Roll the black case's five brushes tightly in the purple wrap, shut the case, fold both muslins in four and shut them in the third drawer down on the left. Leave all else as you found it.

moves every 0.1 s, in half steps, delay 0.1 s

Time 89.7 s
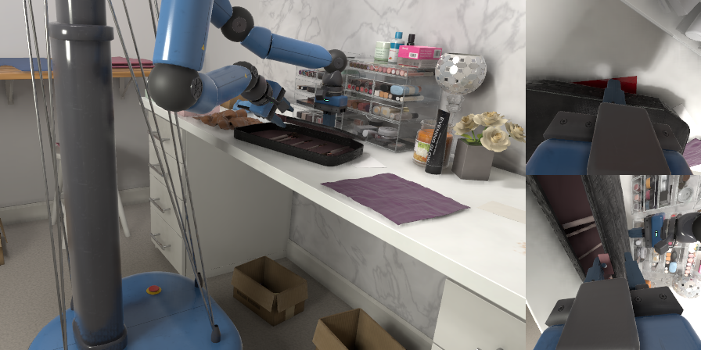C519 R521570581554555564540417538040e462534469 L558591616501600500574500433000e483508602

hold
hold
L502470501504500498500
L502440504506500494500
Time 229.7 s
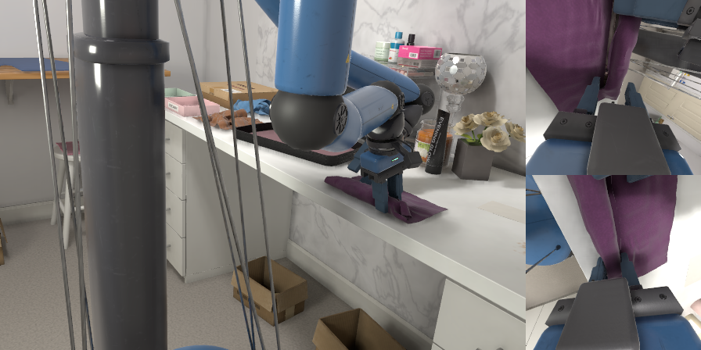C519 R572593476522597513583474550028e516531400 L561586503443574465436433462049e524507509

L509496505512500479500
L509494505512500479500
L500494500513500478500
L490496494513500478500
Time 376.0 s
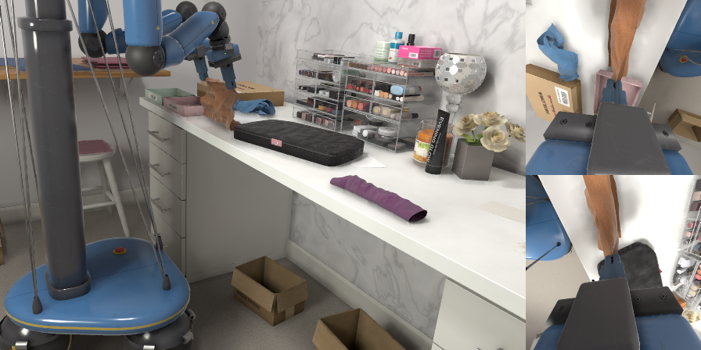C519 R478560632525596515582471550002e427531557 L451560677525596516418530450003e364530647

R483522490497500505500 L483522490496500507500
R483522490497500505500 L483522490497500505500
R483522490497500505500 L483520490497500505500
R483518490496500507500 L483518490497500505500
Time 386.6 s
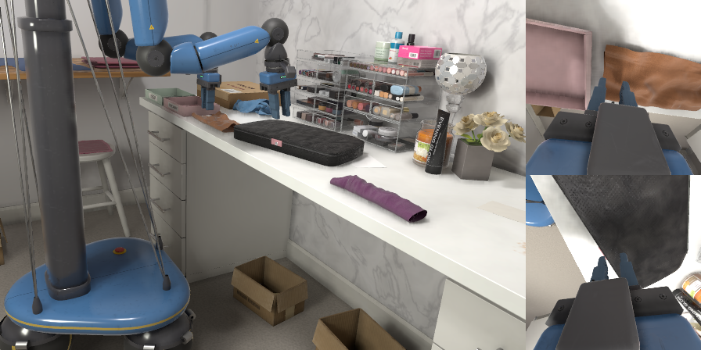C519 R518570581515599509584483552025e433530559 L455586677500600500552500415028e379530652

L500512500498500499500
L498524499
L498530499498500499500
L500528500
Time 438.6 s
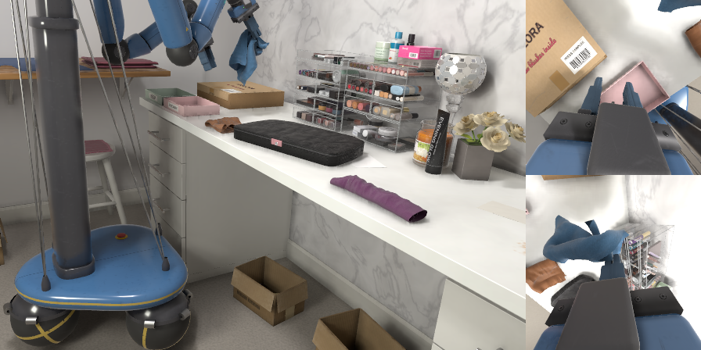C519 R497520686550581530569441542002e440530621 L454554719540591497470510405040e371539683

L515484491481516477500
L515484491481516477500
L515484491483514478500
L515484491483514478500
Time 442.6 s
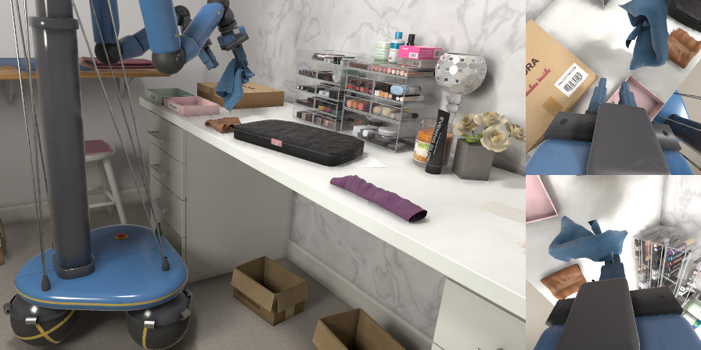C519 R487547686540588525575453546002e432536609 L456552715558579481457511410026e366539680

R515526509496500507500 L489512503512490512500
R515524509496500507500 L489512503512492512500
R515526509495500509500 L489510503512492512500
R517526510495500509500 L489510503510492511500
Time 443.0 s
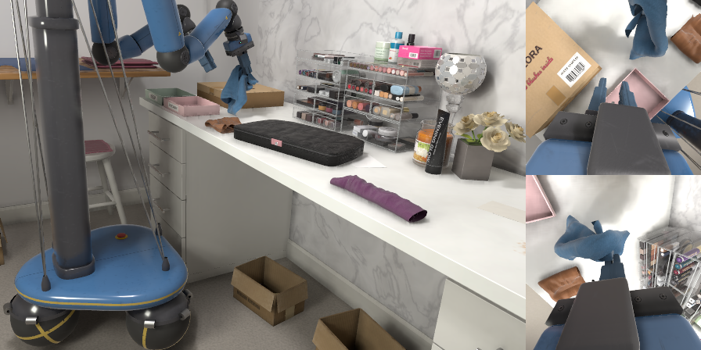C519 R491553688534592521578460548002e435534612 L454555716552585493462515409026e364539678

R519526511496500507500 L492508502509494508500
R519524511496500507500 L493506500507496507500
R519522511496500507500 L493506500506494506500
R517524510496500507500 L495506501506494506500
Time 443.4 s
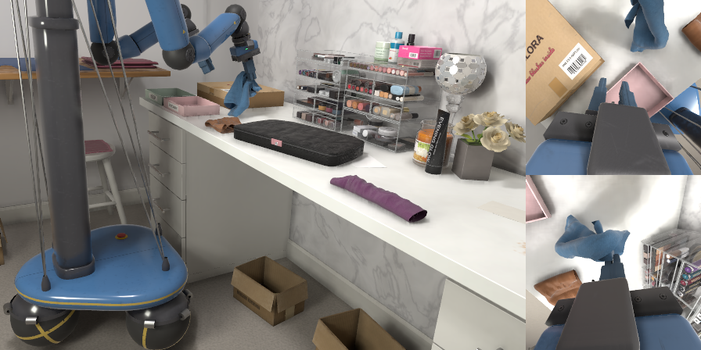C519 R495559690529594517580466549002e438533616 L452557716547588501466519408026e363539678

R519524511496500507500 L495506501507496507500
R520524510495500509500 L495504501507496507500
R519522511495500509500 L495504501506496506500
R519522511496498507500 L493506500506496506500
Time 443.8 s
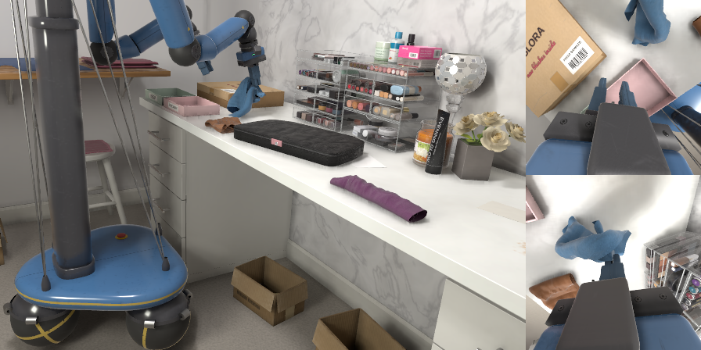C519 R499565693523596514582473550002e443530620 L451558716543590507468522408026e362539677

R519522511496498507500 L493506500506496506500
R519522511496500507500 L495504501506496506500
R517522510496502507500 L495504501506496506500
R519522511496500507500 L495504501504496505500
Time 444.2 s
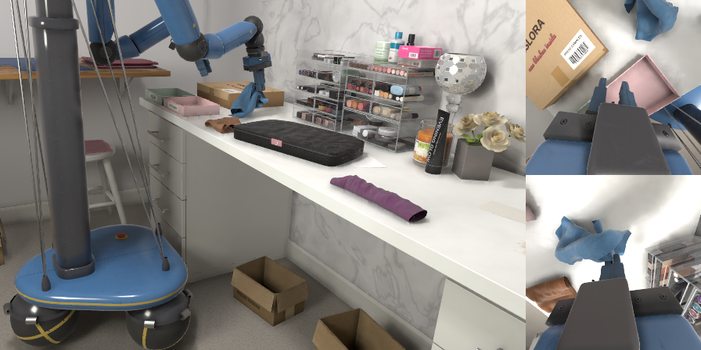C519 R504570695518598510583479551002e447527625 L449559717538592513470525408026e362539677

R519520511496500507500 L495504501502496504500
R519520511495500509500 L496504500503498502500
R519520511496500510500 L496502500505498503500
R519518511498500508500 L497502501504498505500
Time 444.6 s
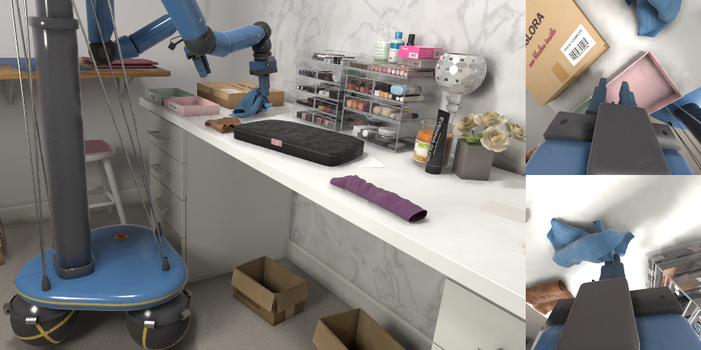C519 R508575698511599507585487552002e452522630 L448560717535592516472527408026e361539677

R519520511496500507500 L497502501504496505500
R517520510496500507500 L497502501
R510510506 L497502501502498501500
L497500501502500501500
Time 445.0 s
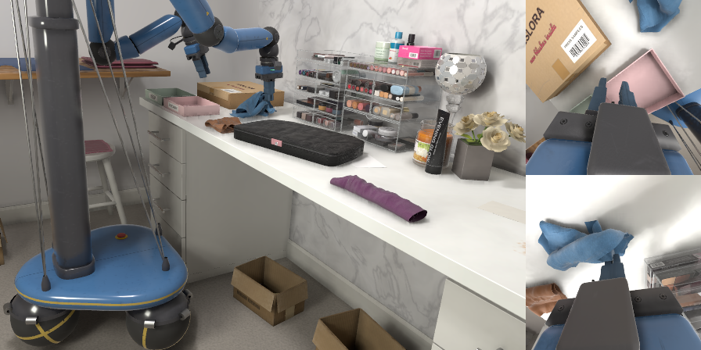C519 R512579700506600504585493552002e458515635 L448561717532593519473528408026e362539677

hold
hold
R500500500
hold
hold
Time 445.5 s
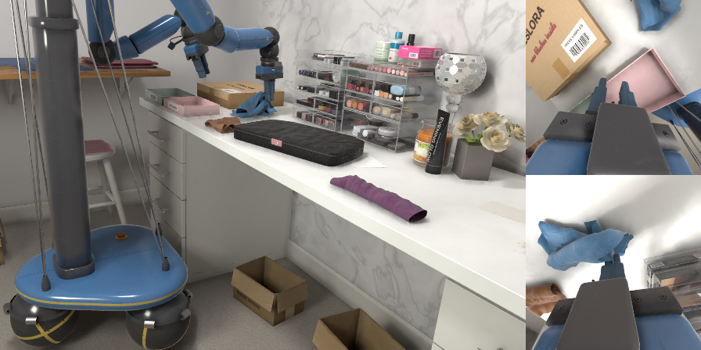C519 R512579700506600504585493552002e459515635 L447561717532593520473529408026e361539677

L509504489507510497510
L517508480515520495500
L519510476518524494500
L519510476518526494500
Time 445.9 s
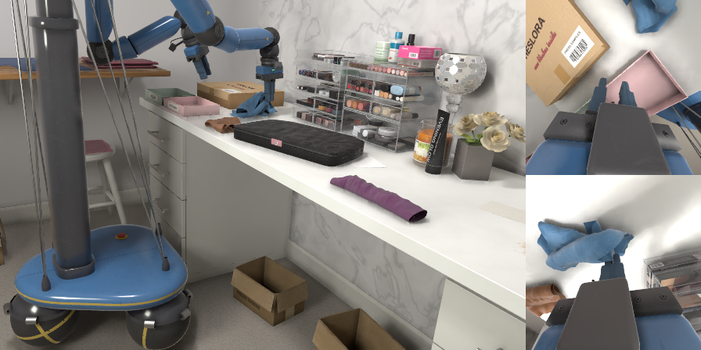C519 R512579701506600504585493552002e459515636 L450562715535591522466534412026e359539677

L519508476518526494500
L517510475516524493500
L519510476516524493500
L519510476516524493500
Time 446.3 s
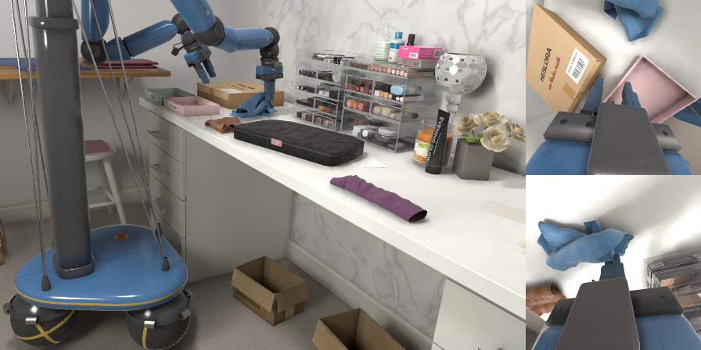C519 R512579701506600504585493552002e459515635 L454564710544586526452547426036e354539676

L519508476518524494500
L520508475518524494500
L518510474516524493500
L518510474515524495500
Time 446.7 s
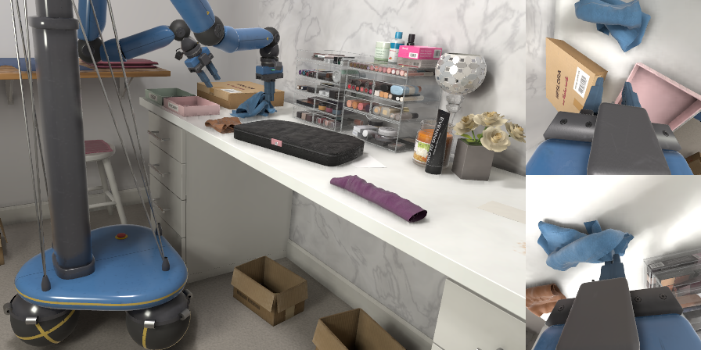C519 R512579701506600504585493552002e459515636 L458566704553580528442558443036e351538677

L520508475518524494500
L519508476518524494500
L518508474516526493500
L520512475516524493500
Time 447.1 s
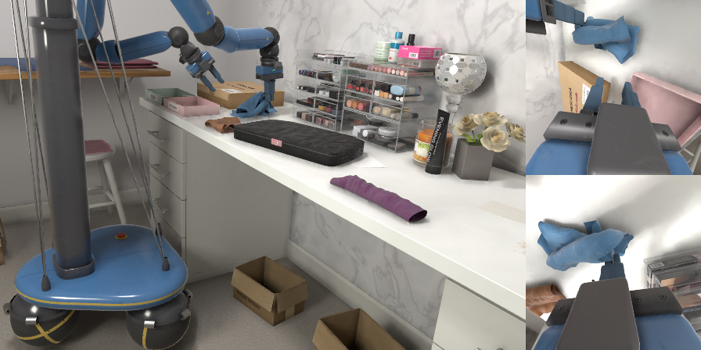C519 R512579701506600504585493552002e459515636 L463568699561574528436567462036e348538678

L524520477512512491500
L527528479507502488500
L530532478504498486500
L530534478504498486500
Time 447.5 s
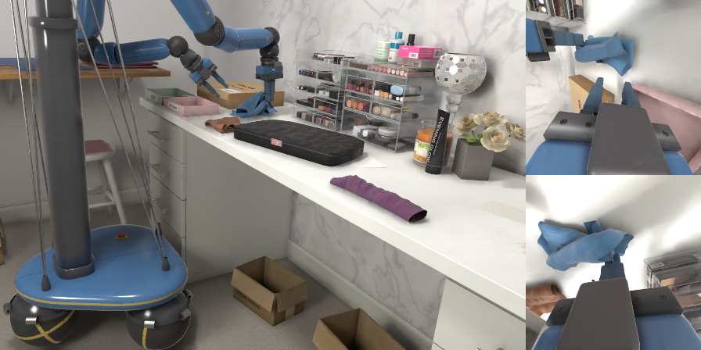C519 R512579701506600504585493552002e459515636 L468573693569567528437574476036e348538679

L528532477506498487500
L528532477506498487500
L528532477504498486500
L526530481504498486500
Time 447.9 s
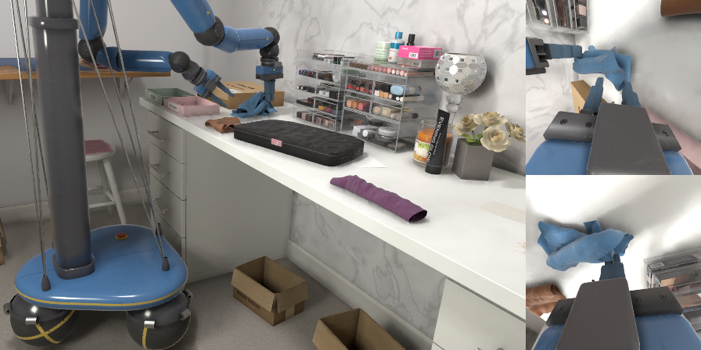C519 R512579701506600504585493552002e459515636 L475580689575558532446581478036e352539680

L516518489
L505506496501500498500
hold
hold
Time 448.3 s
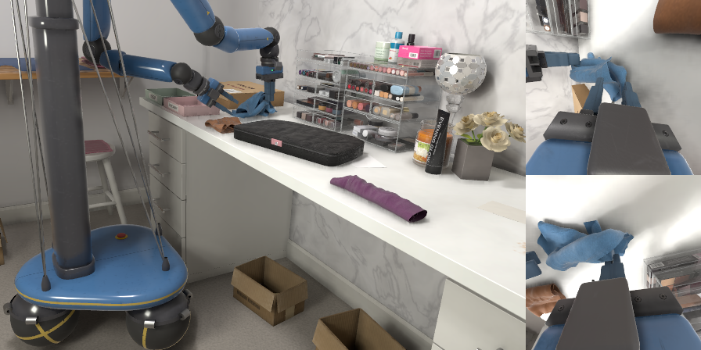C519 R512579701506600504585493552002e459515635 L479585686578553534451585479036e355539680

hold
hold
L504502498500494500500
L509502496500488500500
L513504494500488500500
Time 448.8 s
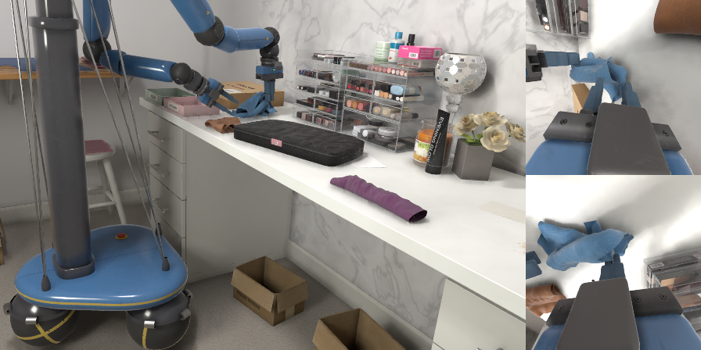C519 R512579701506600504585493552002e459515636 L479585686577553535452585478036e356539680

L512504496500488500500
L512502500500492500500
L511502505
L514502508
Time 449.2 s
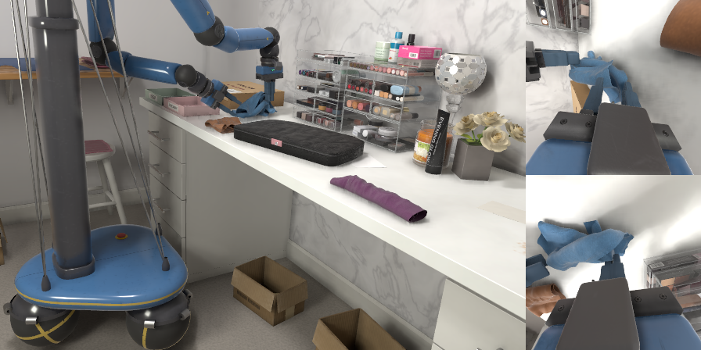C519 R512579701506600504585493552002e459515635 L482586685574553541454585474036e362539679

L514502508
L513500506
L513500506
L514502508
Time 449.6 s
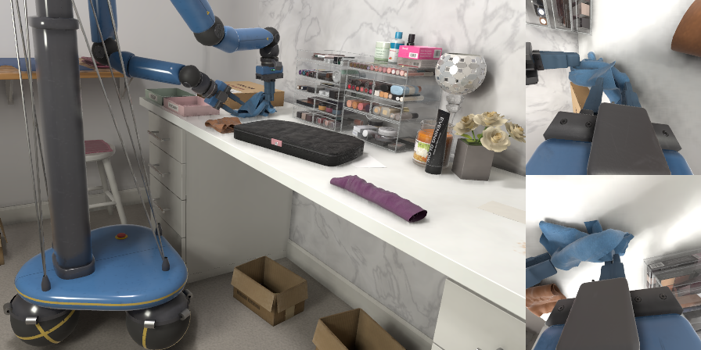C519 R512579701506600504585493552002e459515636 L485586687574553541454585474036e364539679

L512502507500500500495
L507502504
L502502501
L498502499500500500495
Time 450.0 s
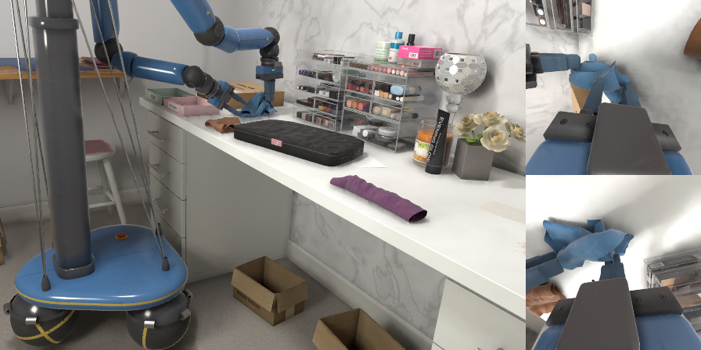C519 R512579701506600504585493552002e459515635 L487587688574553541454585474033e366539678

L497502498
L497502498500500500495
L498502499
L498502499500500500495
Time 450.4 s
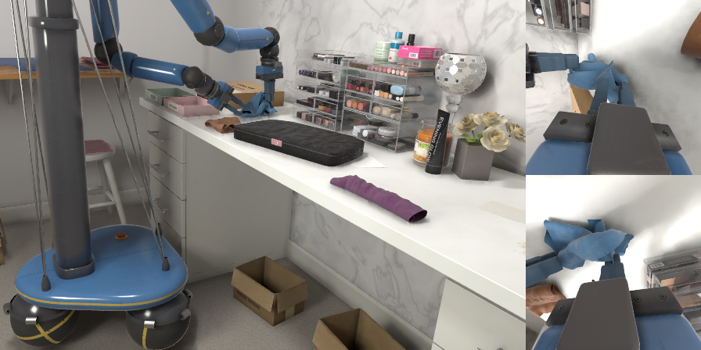C519 R512579701506600504585493552002e459515635 L487587688574553541454585474023e366539678

L498502499
L498502499500500500495
L498502499
L498502499500500500497
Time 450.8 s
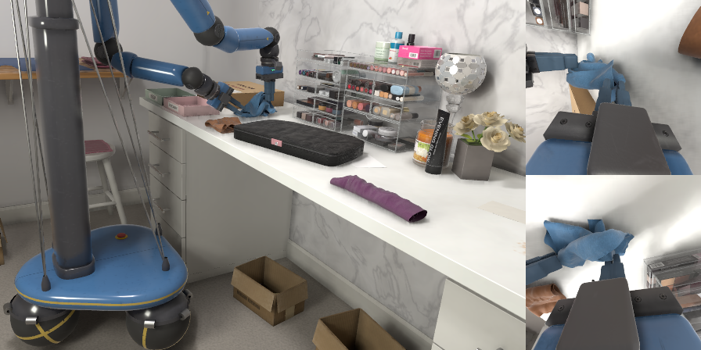C519 R512579701506600504585493552002e459515635 L486588688574553541454585474013e366539678

L498502499
L498500499500500500497
hold
L500500500500500500497
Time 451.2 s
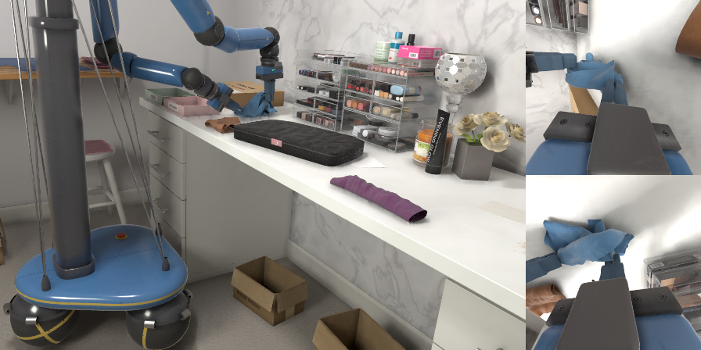C519 R512579701506600504585493552002e459515635 L486588688574553541454585474003e366539678

hold
hold
L496490502488490500505
L493480503476482502500
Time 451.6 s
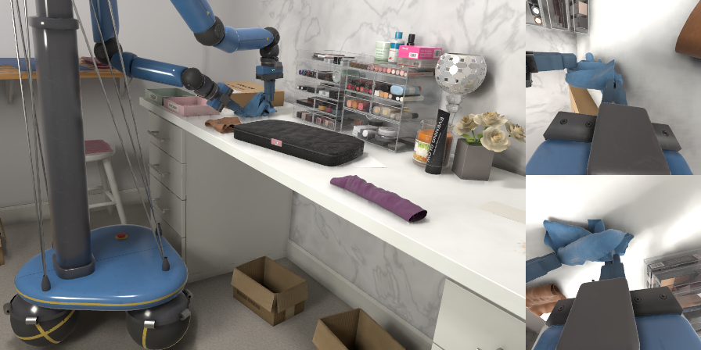C519 R512579701506600504585493552002e459515635 L486588688574553541454585474002e366539678

L492476502471480501500
L491476504471478501500
L491478504473478502500
L492478505474478500500
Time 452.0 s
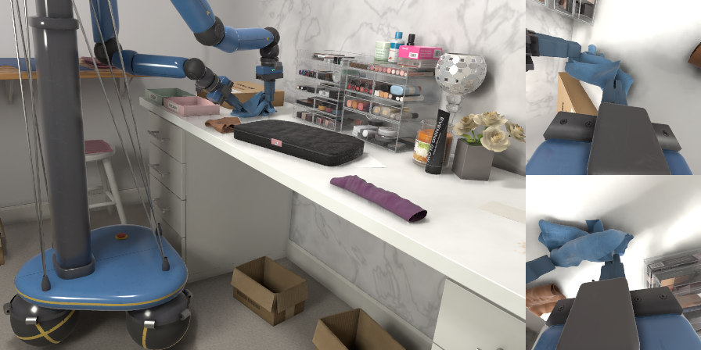C519 R512579701506600504585493552002e459515635 L484584688567562540459577451002e366539678

L493480507474478500500
L491484511476476502500
L491486511476476502500
L489486510476476502500
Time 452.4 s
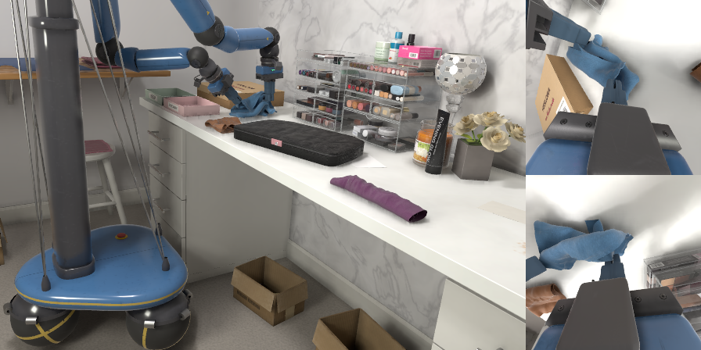C519 R512579701506600504585493552002e459515635 L482580690560570538469565430002e368539678

L489486510476476502500
L491486511476476502500
L491486511476474502500
L492486509476474502500
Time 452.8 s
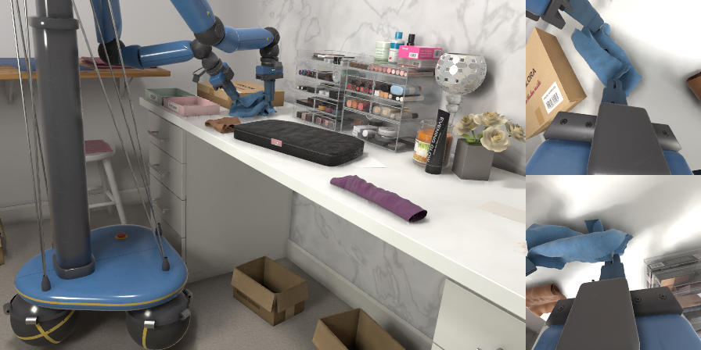C519 R512579701506600504585493552002e459515635 L480577692553578534483549415002e370539678

L490486508476476502500
L489486510476476502500
L490490513477474503500
L492494514480474502500
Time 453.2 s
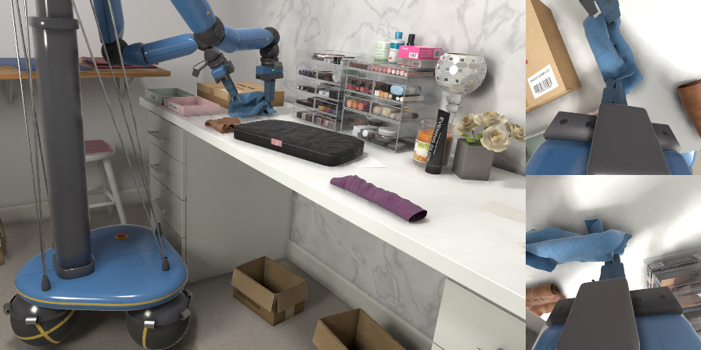C519 R512579701506600504585493552002e459515635 L478574694546584528500532405002e373539678

L492496514481474500500
L492496514481474500500
L489496514480472502500
L489496514480472502500
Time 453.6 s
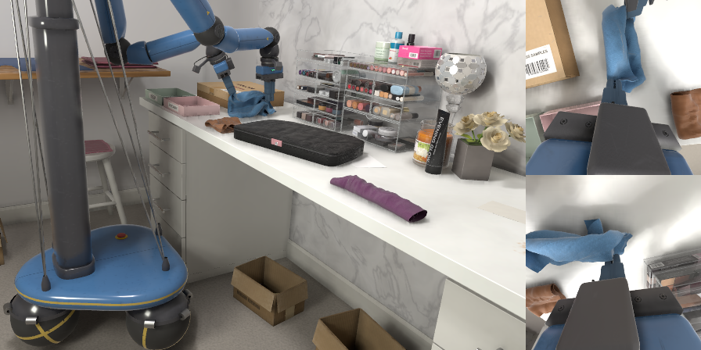C519 R512579701506600504585493552002e459515635 L476573697540589524519517403002e375539679

L491496515480474502500
L492496514480474502500
L490496513480474502500
L490496513481474500500
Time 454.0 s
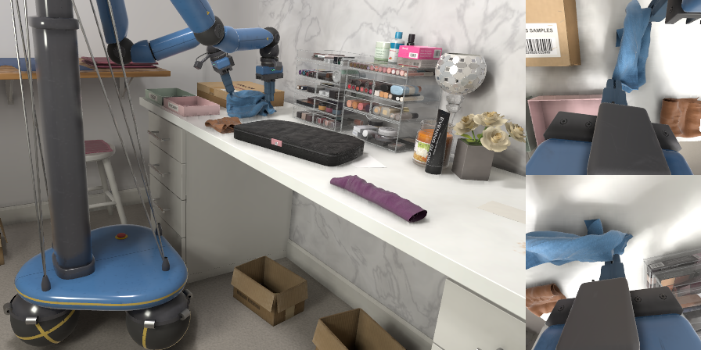C519 R512579701506600504585493552002e459515635 L474572701534592517539502408002e377538680

L490496513480472502500
L490496513482474503500
L493496507489486503500
hold
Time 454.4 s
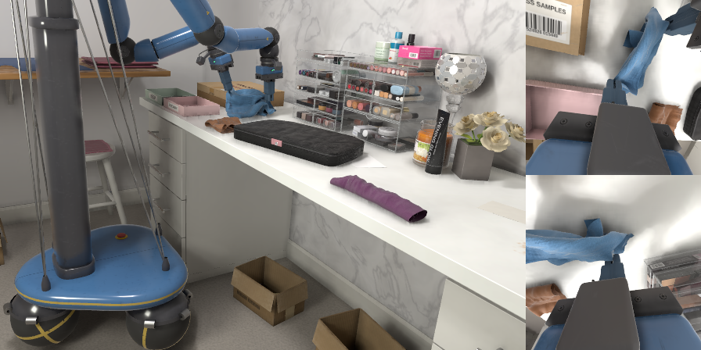C519 R511579701506600504585493552002e459515635 L472571704531595510557490418002e379538682

hold
L496502500502500501500
hold
hold
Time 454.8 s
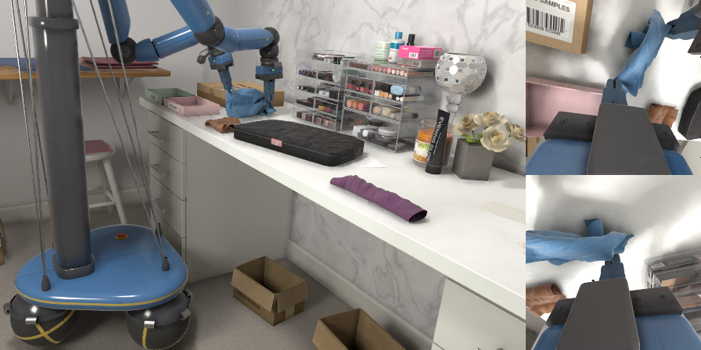C519 R511579701506600504585493552002e459515635 L472571704531595509558488420002e379538682

hold
R500506496
R496514491
R495518490498502499500
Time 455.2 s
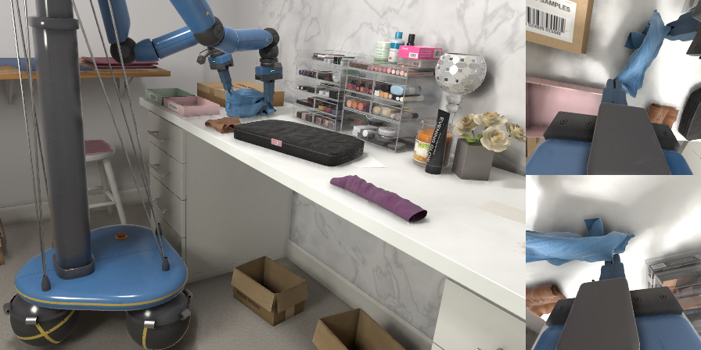C519 R511581700506600504585493552002e459515635 L472571704531595509559488420002e379538682

R494516491498502499524
R494510494
hold
hold
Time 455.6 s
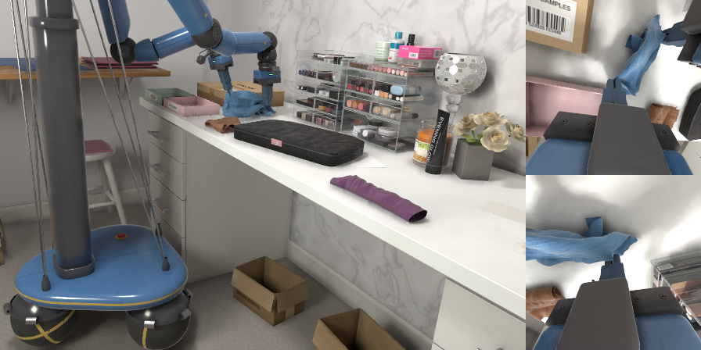C519 R510583698506600503585493552002e457517634 L472571704531595509558489420002e379538682

hold
hold
hold
hold
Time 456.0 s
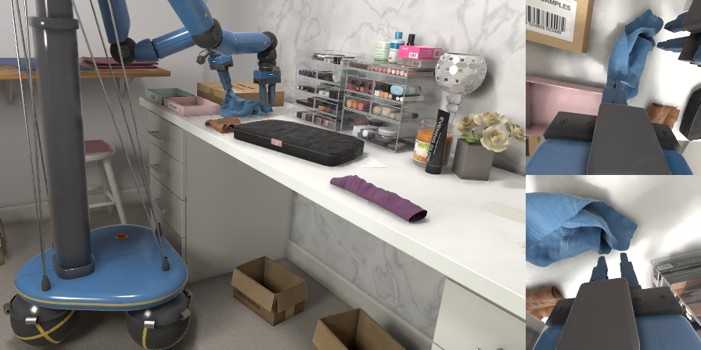C519 R510583698506600503585493551026e457517634 L472571704530595509558489420002e379538682

hold
hold
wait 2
R498490496500496500500 L498500503489490498500
R496480491500494500500 L496502510480482497500
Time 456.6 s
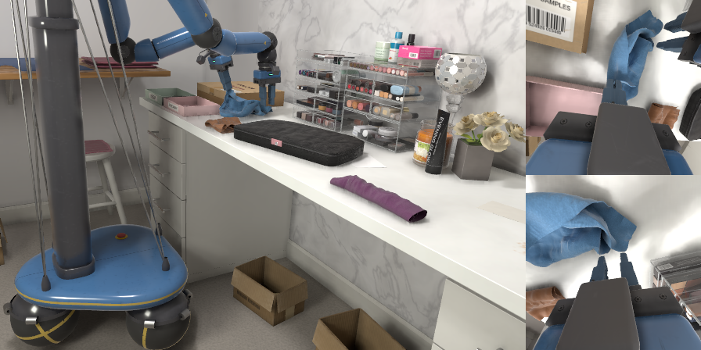C519 R510583698506600503585493552026e457517634 L472571704531595508559488420002e379538682

R497476489500494500500 L495504511479480496500
R497478489499494502500 L494504510477478495500
R496478491499494502500 L495504509476478497500
R496478491500494500500 L496504510478480498500
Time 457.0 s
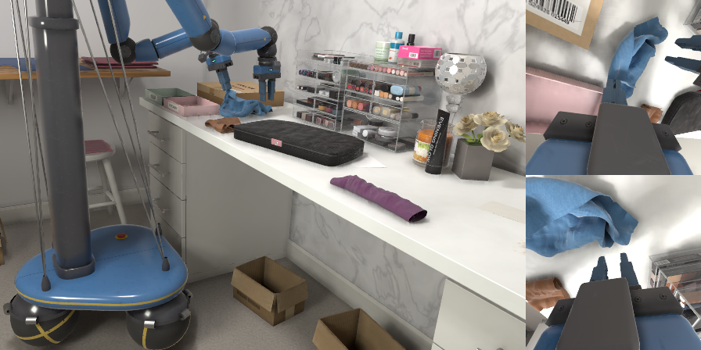C519 R509578696506600503583493556026e456519632 L471572706533594497571473434002e378538683

R497478489500494500500 L495502511479480496500
R493480489500494500500 L495502511479480496500
R482490484500490500500 L496504507482484498500
R469502481497486501500 L498502503487488499500
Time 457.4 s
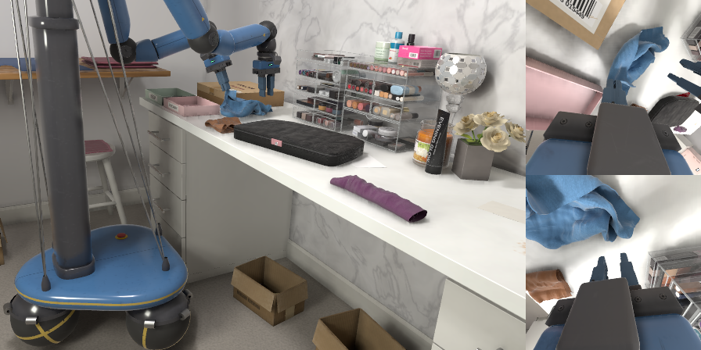C519 R508574694506600504580493560026e455521630 L470573709536592487578462451002e378538684

R464508478496486502500 L498502503488490500500
R464508478499486502500 L498502503488490500500
R464508478499486502500 L498502503488492500500
R464508478496486502500 L498504503488492500500
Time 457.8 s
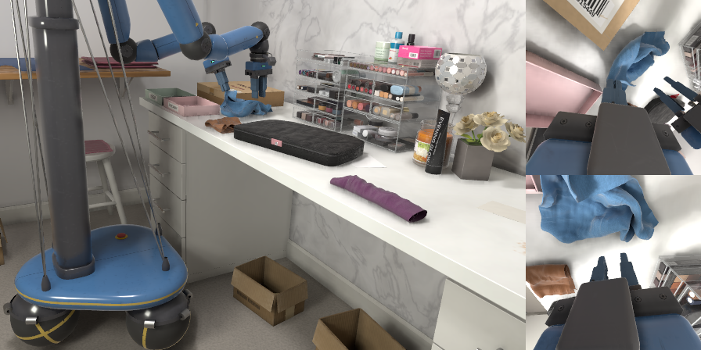C519 R500575689504600503573495569026e450525625 L469573709537591481582458461002e378538685

R464510478497486501500 L498504503488490500500
R463510480499486502500 L498502503489490498500
R462518486498484503500 L497500501494494499500
R460528492498484503500
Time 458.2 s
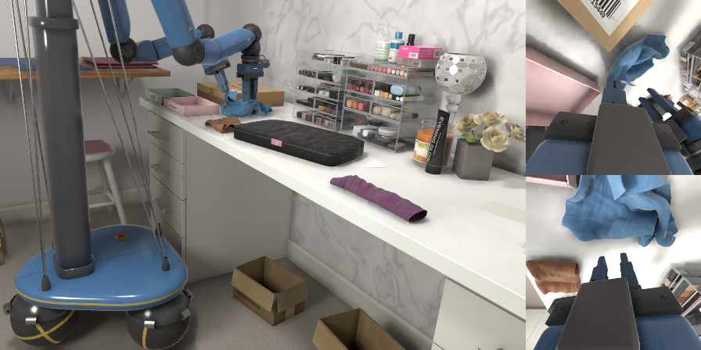C519 R492578684503600502565497576026e445530620 L469574710539589476584455470002e378538686

R458534496498484503500
R462532498497486505500
R477518500498492503500
R491506499
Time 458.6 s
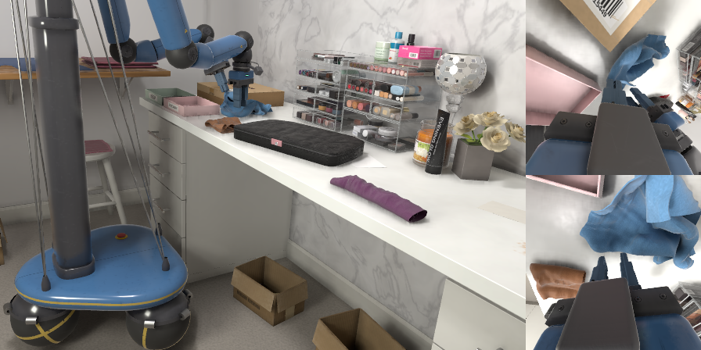C519 R484584684500600500556500583026e441532617 L469574710539589476584455470002e377538686

hold
hold
R491502499500492500500
R482506498500486500500
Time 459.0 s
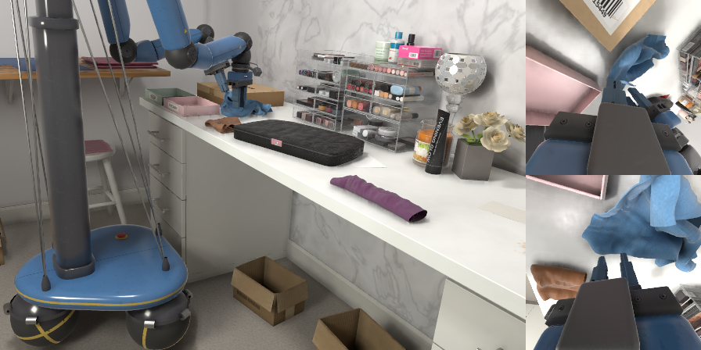C519 R483585684500600500555500584026e440532617 L469574710539589476584455470002e377538686

R478508498500484500500 L500500500
R478508498500484500500
R479508496500484500500
R480508497501484498500
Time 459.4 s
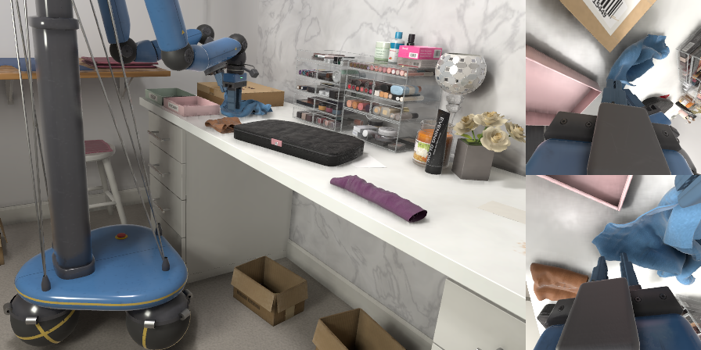C519 R478587683500600500544500590026e438533615 L469574710539589476584455470002e377538686

R488516500
R496526500
R498530499
R498526499
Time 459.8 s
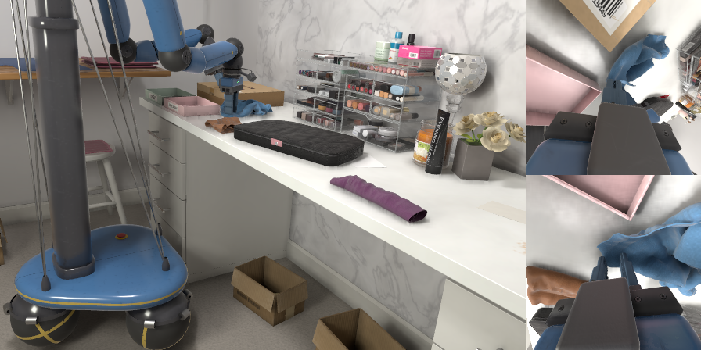C519 R476591683500600500539500592026e436534614 L469574710539589476584455470002e377538686

R500516500
hold
hold
hold
hold
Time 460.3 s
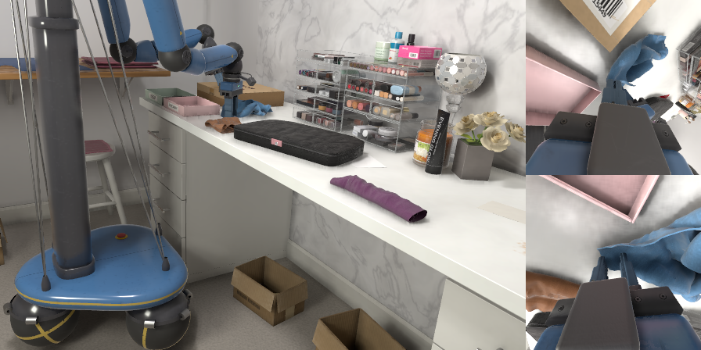C519 R476594683500600500539500592026e436534614 L469574710539589476584455470002e377538686

hold
R500504500
hold
R500504500
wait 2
R500506500
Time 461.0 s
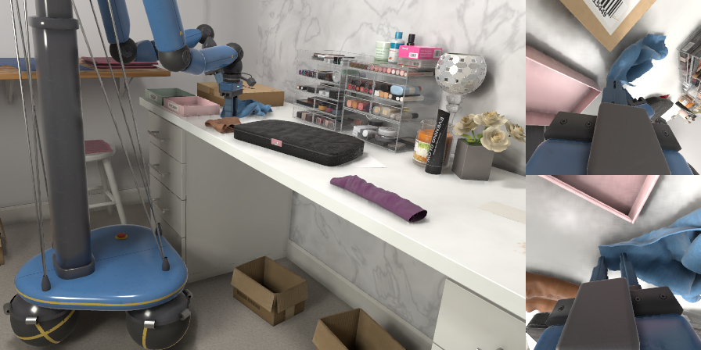C519 R476594683500600500539500592026e436534614 L469574710540589476584454470002e377538686

hold
hold
hold
R498506499500498500495
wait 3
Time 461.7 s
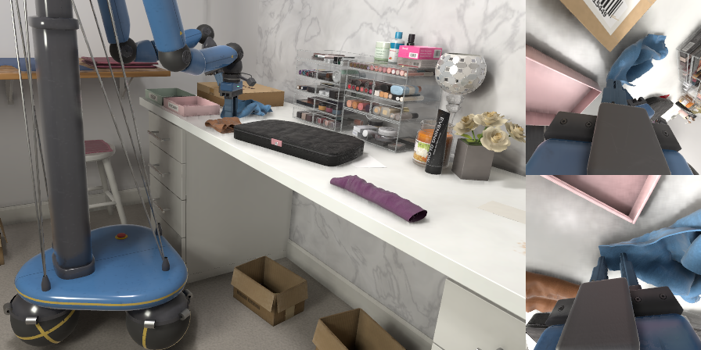C519 R476594683500600500538500592026e436534614 L469574710540589476584455470002e377538686

R501506498
hold
R500508500499502502495
hold
R499506497500500500500
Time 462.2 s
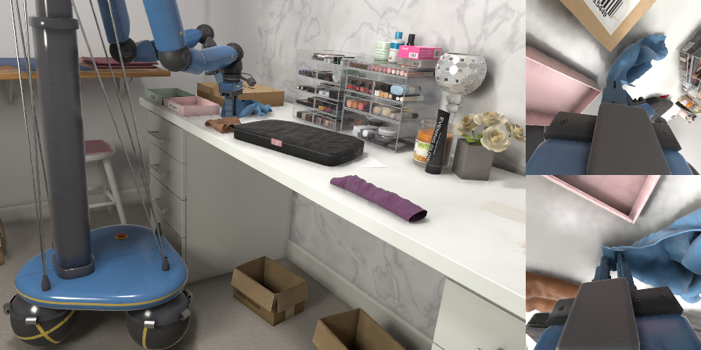C519 R476594683500600500538500592017e436534614 L469574710540589476584454470002e377538686

hold
R498506499500500500497
hold
hold
